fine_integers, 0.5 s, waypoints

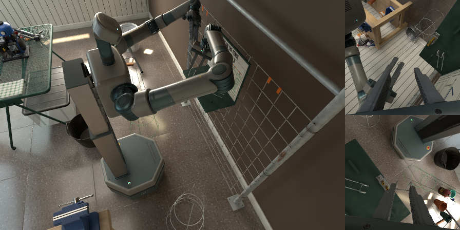R 536 -24 1161, -23 16 -96, -66 70 28, 31. L 617 150 1238, -38 -79 -49, 64 16 -75, 55. Base. Camera 17 -855 1959, 25 55 -80, 92 -40 1
53613,-2380,116066,11085,-27456,-3553,3149,61671,15008,123752,12623,23561,-15685,5515,0,0,0

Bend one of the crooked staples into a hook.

55441,-545,115627,1668,-29113,-919,2158,62108,15340,123467,12364,23501,-16067,5515,-12,-4,1
